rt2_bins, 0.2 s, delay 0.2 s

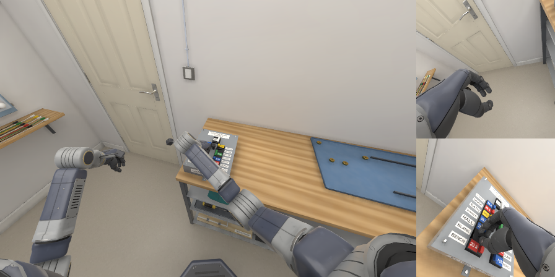R 593 11 96, -4 -11 -99, 93 -36 0, 3, tips 14 38 124, 25 56 126, 5 57 125, -10 43 56, -22 42 51. L 514 382 139, 0 0 -100, -99 -17 0, 15, tips 15 -32 124, 24 -62 126, 6 -62 126, -10 -40 66, -22 -39 60. Base. Head -3 43. Camera 117 -2 672, 73 -4 -68, -5 -100 0

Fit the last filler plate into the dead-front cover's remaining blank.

0 129 127 128 128 128 128 255 128 128 128 127 127 128 128 128 128 128 128 128 128 128 128 128 128 128 128 128 128 215 128 128 128 128 128 128 128 128 128 128 128 128 128 128 128 128 128 128 128 128
